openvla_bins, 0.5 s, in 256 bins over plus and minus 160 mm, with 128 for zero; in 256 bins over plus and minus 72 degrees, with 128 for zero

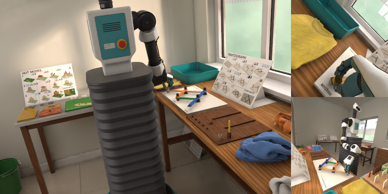R 165 -71 1851, 12 93 34, 85 -28 45, 17, tips 13 31 124, 25 62 125, 7 64 126, -10 43 56, -22 42 51. Base. Camera 634, -12 -93 -34

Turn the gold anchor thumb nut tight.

128 127 128 130 145 134 4 129 128 128 128 128 127 128 128 128 128 128 128 128 128 128 128 128 128
